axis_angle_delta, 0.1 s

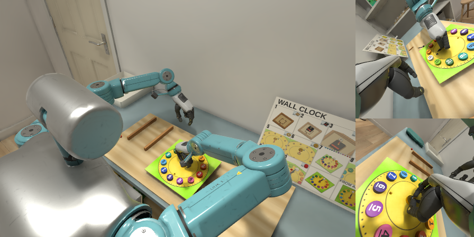R 478 -9 52, 0 0 -100, 31 95 0, 3, tips 18 34 106, 18 58 107, 6 45 63. L 626 101 125, 0 0 -100, -8 100 0, 19, tips 15 -23 124, 15 -71 125, 6 -43 74. Base. Camera -8 -421 801, 58 52 -62, 64 -77 -4

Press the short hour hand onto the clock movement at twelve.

right position: -0.2 0.2 -0.2; rotation: -0.06 0.83 0.56 0.1; gripper: 0.0; thumb: 0.1 0.7 -0.3; index: 0.2 -0.8 -0.4; middle: 0.0 0.0 0.0
left position: 0.0 0.0 0.0; gripper: 1.9; thumb: 0.0 0.0 0.0; index: 0.0 0.1 0.0; middle: 0.0 0.0 0.0
base: 0.0 0.0 0.0
